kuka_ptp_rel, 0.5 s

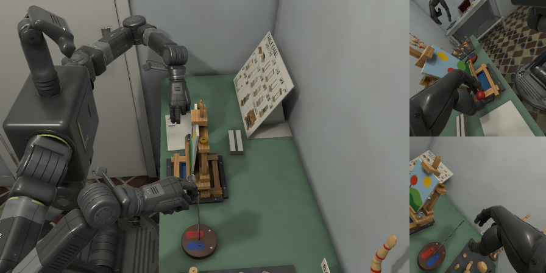R joints 146 104 -113 136 -90 57 -167, 371 -313 311, 38 18 -91, 82 38 42, 46, tips 15 16 124, 24 77 125, 6 77 125, -10 40 66, -21 39 59. L joints 91 62 -82 123 110 -63 -29, 350 143 187, 0 0 -100, -5 100 0, 18, tips 15 -28 124, 25 -61 126, 7 -61 125, -10 -42 56, -22 -42 51. Torso joints 274. Base. Camera 409 -800 1021, 3 71 -71, 100 -5 0

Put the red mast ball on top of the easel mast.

R: PTP_REL {A1 -0.16, A2 0.07, A3 -0.19, A4 0.03, A5 -0.18, A6 -0.19, A7 -0.05}
R: GRIP(45.7)
L: PTP_REL {A1 11.18, A2 -9.03, A3 6.35, A4 -8.29, A5 9.64, A6 -10.47, A7 5.83}
L: GRIP(3.1)
SET_torso({t1 1.2})
